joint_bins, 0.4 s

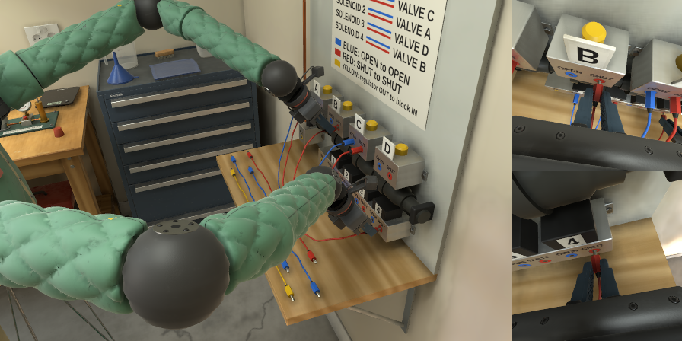R joints 99 42 -117 94 -125 48 -108, 962 -246 69, 62 1 -78, 1 -100 0, 12. L joints 108 23 -112 91 66 -61 79, 963 3 231, 64 0 -77, 0 -100 0, 13. Torso joints 645. Base. Camera 519 -927 757, 20 82 -54, 96 -29 -7

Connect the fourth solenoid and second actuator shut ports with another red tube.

126 124 129 119 133 125 122 0 125 125 129 118 130 130 122 0 128 128 128 128
